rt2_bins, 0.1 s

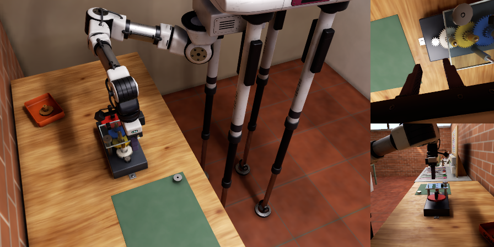R 550 275 997, 0 0 -100, 12 -99 0, 41. Base. Camera 592 1016 1850, -20 -66 -73, -96 28 1

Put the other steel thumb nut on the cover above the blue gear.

0 117 136 123 127 128 169 160 128 128 128
